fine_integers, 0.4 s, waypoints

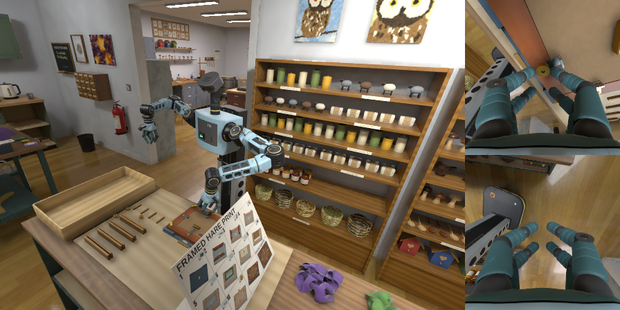R 322 -371 213, 0 0 -100, 38 -92 0, 12, tips 18 -14 131, 19 14 131, -19 14 131, -19 -14 131. L 358 323 64, -4 -21 -98, 98 -18 0, 22, tips 19 19 131, 19 -19 131, -19 -19 131, -19 19 131. Base. Camera 898 1031 787, -63 -65 -42, -73 69 4
32216,-37140,21277,30814,6114,15,1170,1849,-1377,13107,1857,1413,13131,-1857,1367,13142,-1857,-1389,13083,35827,32296,6440,23051,19187,-2489,2152,1853,1898,13145,1857,-1875,13087,-1857,-1867,13097,-1857,1856,13080,0,0,0

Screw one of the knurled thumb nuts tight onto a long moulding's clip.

32218,-37145,21278,30810,6112,11,1157,1849,-1373,13110,1857,1405,13135,-1857,1358,13146,-1857,-1397,13078,35845,32346,6281,23058,19198,-2377,250,1852,1392,13024,1857,-1349,12962,-1857,-966,12949,-1857,1078,12980,-2,11,0
